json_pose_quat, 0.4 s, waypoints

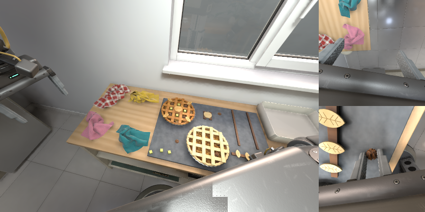R 129 -528 27, 0 0 -100, -100 4 0, 23. L 438 239 469, 1 0 -100, -70 71 0, 110. Base. Head -16 50. Camera 124 -21 732, 62 -18 -77, -28 -96 0
{"right": {"position": [0.129, -0.528, 0.027], "rotation": [0.000, 0.694, -0.720, 0.000], "gripper": 0.023}, "left": {"position": [0.438, 0.239, 0.469], "rotation": [0.003, -0.381, 0.925, 0.000], "gripper": 0.110}, "base": [0.000, 0.000, 0.000], "head": [-0.279, 0.873]}

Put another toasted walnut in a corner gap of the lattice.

{"right": {"position": [0.129, -0.528, 0.038], "gripper": 0.022}, "head": [-0.281, 0.871]}
